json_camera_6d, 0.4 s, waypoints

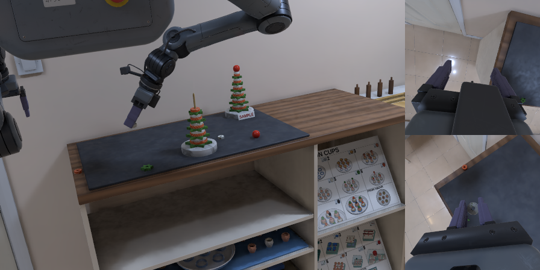R -224 -43 1251, -49 81 32, 5 -35 94, 27. L -599 -62 1240, -1 81 58, 93 -21 31, 94. Base. Camera 513, -10 -94 -34
{"right": {"position": [-0.224, -0.043, 1.251], "rotation": [-0.871, -0.474, -0.131, 0.047, -0.346, 0.937], "gripper": 0.027}, "left": {"position": [-0.599, -0.062, 1.240], "rotation": [-0.377, -0.545, 0.748, 0.926, -0.211, 0.314], "gripper": 0.094}, "base": [0.000, 0.000, 0.000]}

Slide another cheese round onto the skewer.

{"right": {"position": [-0.104, -0.132, 1.279], "rotation": [-0.780, -0.597, 0.187, 0.459, -0.344, 0.819], "gripper": 0.024}, "left": {"position": [-0.599, -0.062, 1.240], "rotation": [-0.377, -0.545, 0.749, 0.926, -0.210, 0.314], "gripper": 0.094}, "base": [0.000, 0.000, 0.000]}
